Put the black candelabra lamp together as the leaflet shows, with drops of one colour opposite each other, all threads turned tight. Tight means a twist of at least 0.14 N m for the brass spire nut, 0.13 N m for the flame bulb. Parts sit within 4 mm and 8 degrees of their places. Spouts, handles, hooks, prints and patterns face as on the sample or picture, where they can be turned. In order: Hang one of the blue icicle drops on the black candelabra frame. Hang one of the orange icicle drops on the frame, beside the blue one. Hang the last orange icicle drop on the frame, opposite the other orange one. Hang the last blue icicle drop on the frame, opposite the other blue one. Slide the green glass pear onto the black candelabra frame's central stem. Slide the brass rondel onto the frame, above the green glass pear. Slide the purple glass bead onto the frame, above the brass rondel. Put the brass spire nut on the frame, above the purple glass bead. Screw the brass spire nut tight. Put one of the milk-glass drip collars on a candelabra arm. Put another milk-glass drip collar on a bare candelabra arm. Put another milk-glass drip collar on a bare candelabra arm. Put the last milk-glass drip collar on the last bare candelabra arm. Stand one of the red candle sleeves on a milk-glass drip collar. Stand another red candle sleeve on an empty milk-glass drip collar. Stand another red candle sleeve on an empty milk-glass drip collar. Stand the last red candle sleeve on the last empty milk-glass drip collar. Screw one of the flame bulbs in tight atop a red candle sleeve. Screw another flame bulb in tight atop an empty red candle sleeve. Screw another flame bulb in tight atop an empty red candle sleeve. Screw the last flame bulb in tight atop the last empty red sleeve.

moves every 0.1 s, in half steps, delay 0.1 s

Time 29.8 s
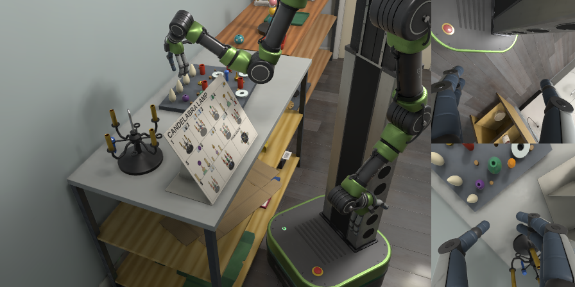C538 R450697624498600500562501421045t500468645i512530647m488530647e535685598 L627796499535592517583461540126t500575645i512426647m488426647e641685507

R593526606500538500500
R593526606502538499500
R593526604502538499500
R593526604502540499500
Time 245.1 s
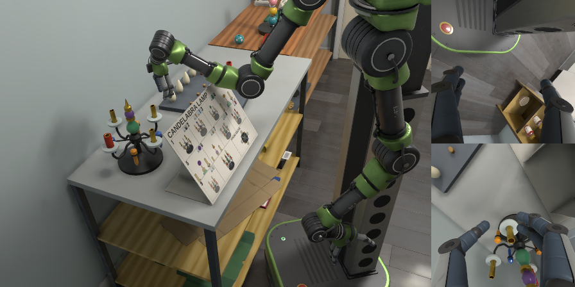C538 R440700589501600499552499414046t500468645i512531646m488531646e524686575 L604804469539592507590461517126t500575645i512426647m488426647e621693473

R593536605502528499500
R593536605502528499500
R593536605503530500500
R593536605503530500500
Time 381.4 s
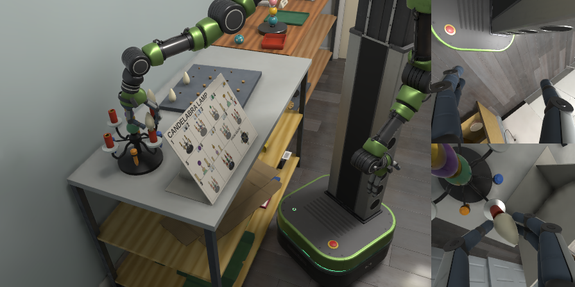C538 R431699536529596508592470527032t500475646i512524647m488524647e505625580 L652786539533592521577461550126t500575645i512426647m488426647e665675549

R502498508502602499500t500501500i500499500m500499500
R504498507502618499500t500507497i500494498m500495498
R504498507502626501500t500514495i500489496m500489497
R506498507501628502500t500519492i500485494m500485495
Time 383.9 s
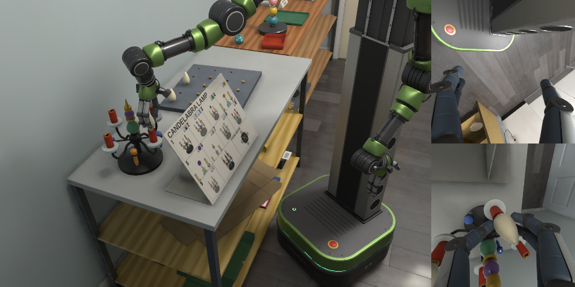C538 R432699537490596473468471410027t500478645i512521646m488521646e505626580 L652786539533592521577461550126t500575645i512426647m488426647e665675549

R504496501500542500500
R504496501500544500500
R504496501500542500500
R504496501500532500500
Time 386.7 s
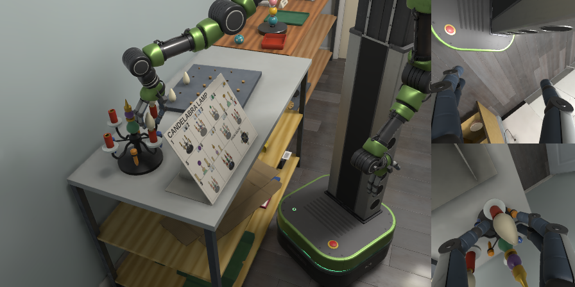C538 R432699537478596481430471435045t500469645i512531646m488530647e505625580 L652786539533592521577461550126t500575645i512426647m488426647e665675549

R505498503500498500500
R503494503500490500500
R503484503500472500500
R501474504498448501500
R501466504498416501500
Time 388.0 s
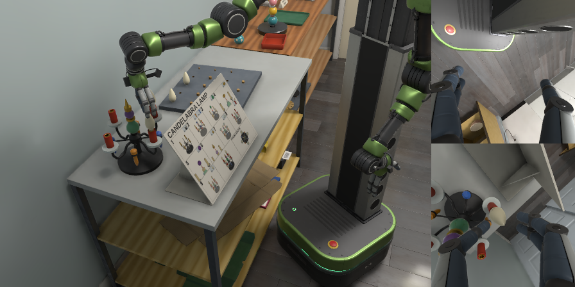C538 R431686537518595476555470422045t500469645i512531646m488530647e506629581 L652786539533592521577461550126t500575645i512426647m488426647e665675549

R498468501501424502500
R501478502501456502500
R502488501
hold
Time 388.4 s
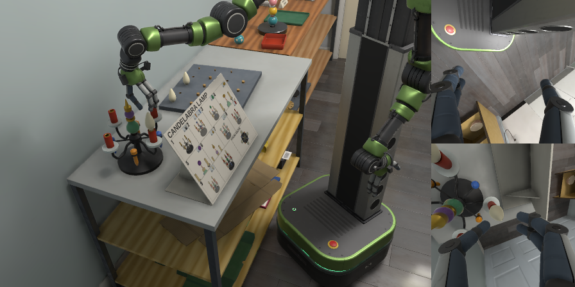C538 R431682537525596485583471452045t500469645i512531646m488530647e506628581 L652786539533592521577461550126t500575645i512426647m488426647e665675549

hold
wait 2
R504468505t500498500i500502500m500502500
R504438513t500491500i500508500m500509500
R505422540i500508500
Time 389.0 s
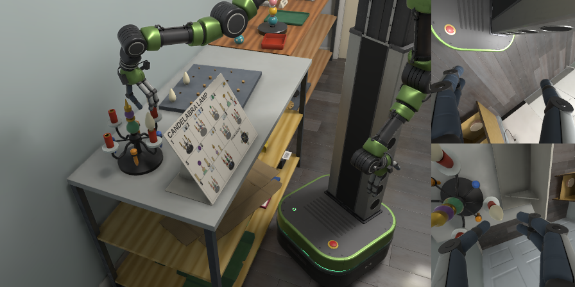C538 R431681537525596486583471453045t500469645i512531646m488531647e506628581 L652786539533592521577461550126t500575645i512426647m488426647e665675549

R510430572500502500500
R515466604500504500500
R515502620
R517530628500504500500
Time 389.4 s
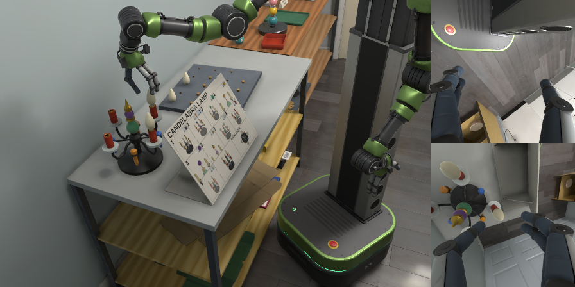C538 R432670546525596485583471452061t500460645i512539646m488539647e507634585 L652786539533592521577461550126t500575645i512426647m488426647e665675549

R516542631500506500500
R518546630
R517548628502504499500
R517548628502504499500
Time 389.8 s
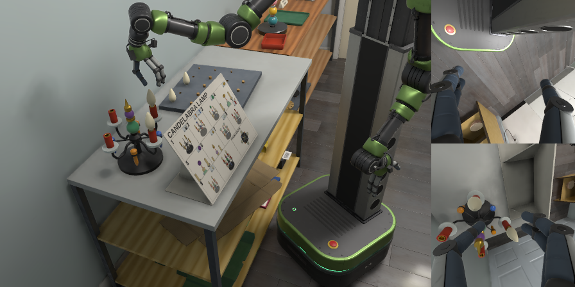C538 R434676568524596484581471450062t500460645i512539646m488539647e511646597 L652786539533592521577461550126t500575645i512426647m488426647e665675549

R517548628502504499500
R517548628500506500500
R517548628
R517548628500504500500
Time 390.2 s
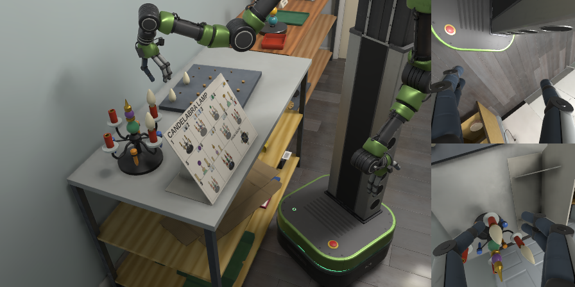C538 R437684589524596484580471448062t500460645i512539646m488539647e516655608 L652786539533592521577461550126t500575645i512426647m488426647e665675549

R517548628502504501500
R517546628502506501500
R517546628
R517546628501506502500
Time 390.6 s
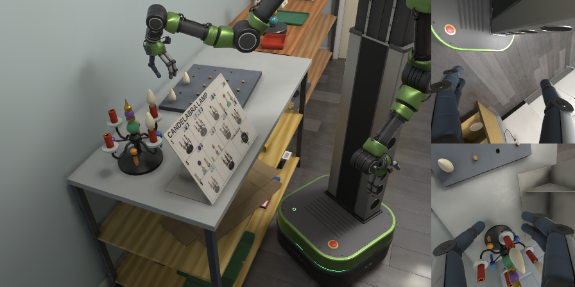C538 R439691608523596484579472446062t500460645i512539646m488539647e522661618 L652786539533592521577461550126t500575645i512426647m488426647e665675549

R517548626
R517548626502504501500
R517548628502504499500
R517546628502506499500
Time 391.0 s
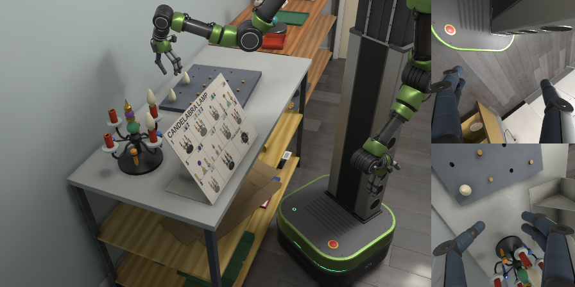C538 R441701632522596483577472443062t500460645i512539646m488539647e526664627 L652786539533592521577461550126t500575645i512426647m488426647e665675549

R517546628
R517546628501506502500
R517548626
R517546628501504502500
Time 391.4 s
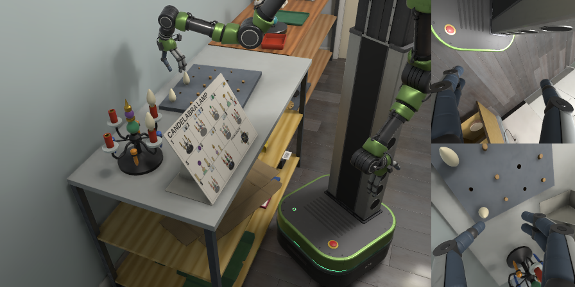C538 R443708651522596483576472441062t500460645i512539646m488539647e528665635 L651786539533592521577461550126t500575645i512426647m488426647e665675549

R517546626502504501500
R517546628502506501500
R518546624
R515548604502504501500
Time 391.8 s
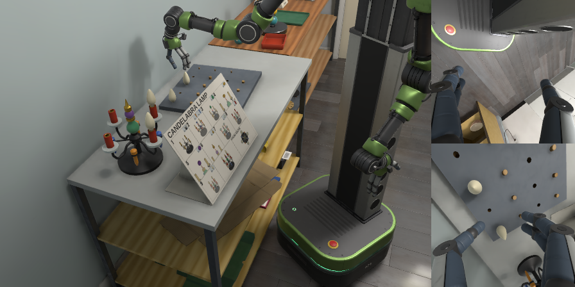C538 R446717675521596482574472439062t500460645i512539646m488539647e528663643 L651786539533592521577461550126t500575645i512426647m488426647e665675549

R513548577
R509536545
R506518521501502502500
hold
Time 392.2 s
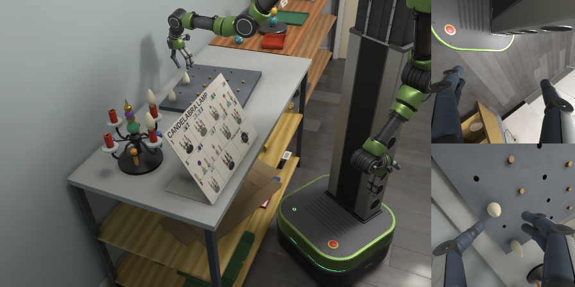C538 R448725689521596482573473437062t500460645i512539646m488539647e526660650 L651786539533592521577461550126t500575645i512426647m488426647e665675549

R502498499501500502500
hold
hold
R502518499t500505500i500495500m500495500
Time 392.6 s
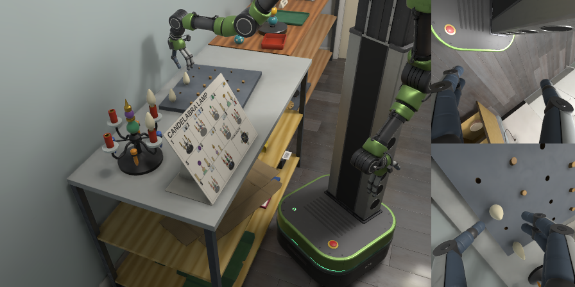C538 R448726690520596482573473437062t500460645i512539646m488539647e526660650 L651786539533592521577461550126t500575645i512426647m488426647e665675549

R499540498502500501500
R499560498t500505500i500495500m500495500
R499568498t500505500i500495500m500495500
R502564499t500504500i500495500m500495500
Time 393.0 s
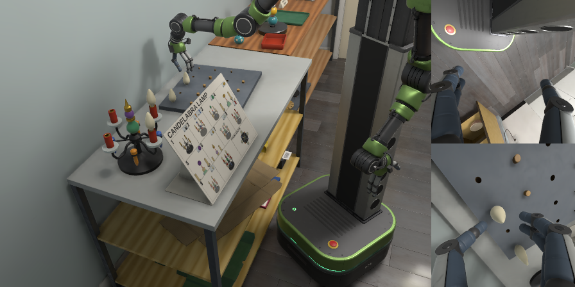C538 R447730690520597483573474437054t500464645i512535646m488535647e526659650 L651786539533592521577461550126t500575645i512426647m488426647e665675549

R502556499t500504500i500495500m500495500
R504542499t500504500i500495500m500495500
R502530499t500504500i500495500m500495500
Rt500504500i500495500m500495500
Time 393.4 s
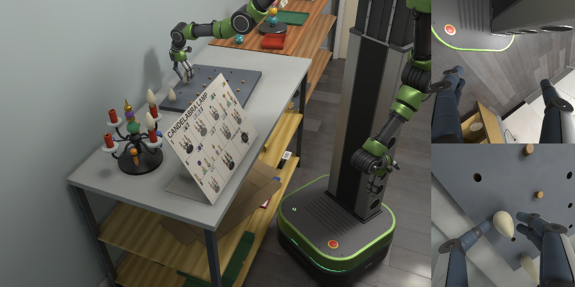C538 R447742690520597483573474437043t500469645i512529647m488529647e523657651 L651786539533592521577461550126t500575645i512426647m488426647e665675549

Rt500504500i500495500m500495500
Rt500504500i500495500m500495500
Rt500504500i500495500m500495500
Rt500504500i500495500m500495500
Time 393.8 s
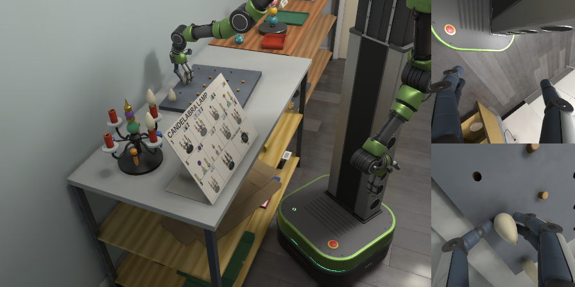C538 R447744690520597483573474437033t500474645i512524646m488524647e522656652 L651786539533592521577461550126t500575645i512426647m488426647e665675549

Rt500501501i500499500m500495500
Rt500502499i500498499m500497499
Rt500508498i500494498m500494498
Rt500513495i500490497m500491496
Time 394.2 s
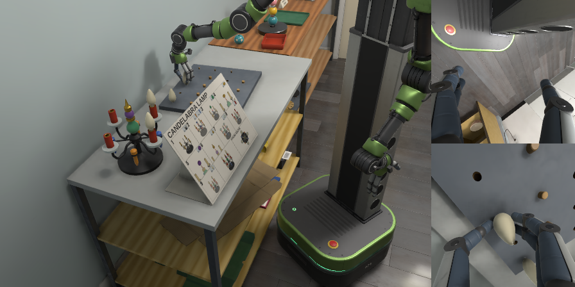C538 R447744690519597484573475437029t500475646i512522647m488521647e522656652 L652786539533592521577461550126t500575645i512426647m488426647e665675549

Rt500514495i500490497m500490496
Ri500489497m500489497
Rm500489497
hold
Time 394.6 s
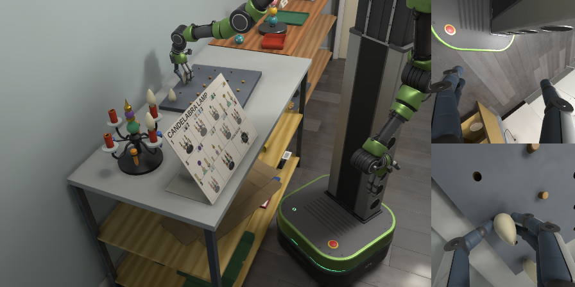C538 R447744690520597484573474437026t500477644i512521646m488520646e522656652 L651786539533592521577461550126t500575645i512426647m488426647e665675549

hold
R501498498
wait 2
R501496498
hold
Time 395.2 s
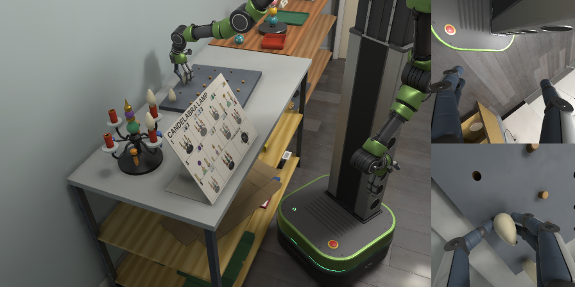C538 R447744690519597484573474437026t500477644i512521646m488520646e522656652 L651786539533592521577461550126t500575645i512426647m488426647e665675549

hold
R502498499
R502492499
R502482499
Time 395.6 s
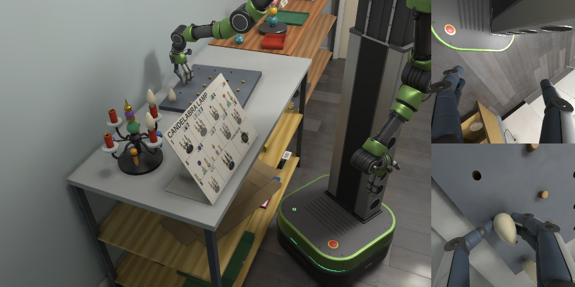C538 R447744690520597484573474437026t500477644i512521646m488520647e522656652 L651786539533592521577461550126t500575645i512426647m488426647e665675549

R502470499
R502460499
R499448490500498500500
R494432472500494500500
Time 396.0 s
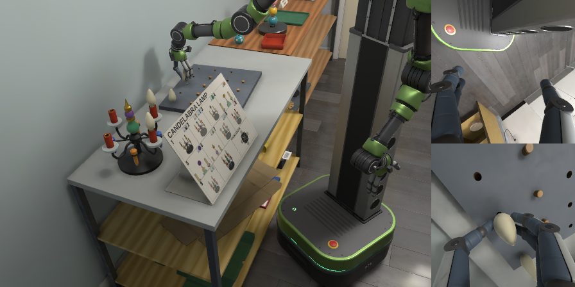C538 R447739690519597484573475437026t500477644i512521646m488520647e523657651 L651786539533592521577461550126t500575645i512426647m488426647e665675549

R487422446500490500500
R480422420500484500500
R473426402500480500500
R470430392499478502500
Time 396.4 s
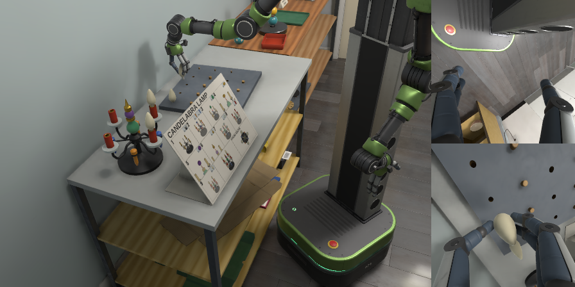C538 R444727681520597485577475442026t500477644i512521646m488520647e526661646 L652786539533592521577461550126t500575645i512426647m488426647e665675549

R469430390499478502500
R469432390498478501500
R469432390500478500500
R469432390500478500500
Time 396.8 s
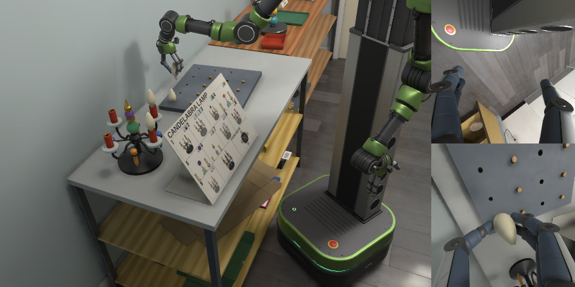C538 R439716663521597488584476452026t500477644i512521646m488520647e525662639 L651786539533592521577461550126t500575645i512426647m488426647e665675549

R469432390501478502500
R470432392501480502500
R473438404501482502500
R480450422498486501500
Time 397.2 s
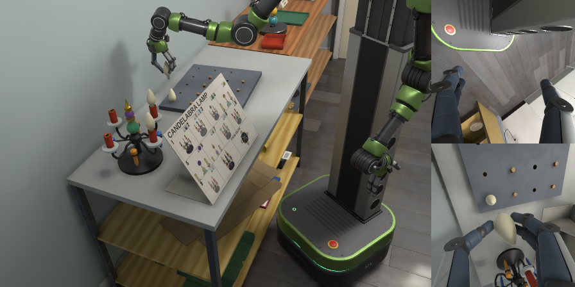C538 R433705645521597491590477463026t500477644i512521646m488520647e522661632 L651786539533592521577461550126t500575645i512426647m488426647e665675549

R487466447498490501500
R494480472
R499490488
hold
